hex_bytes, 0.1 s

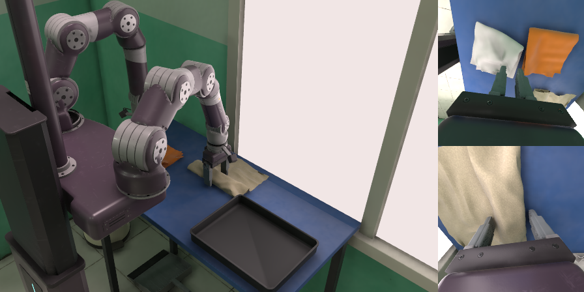R 5 1024 1266, 0 100 -1, -68 -1 -73, 74. L -243 953 1311, 1 100 0, 68 -1 73, 22. Base. Camera 1041, 1 58 82, 100 -1 0

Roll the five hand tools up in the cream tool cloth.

80080080080080080036B800800800800800800C38800800800
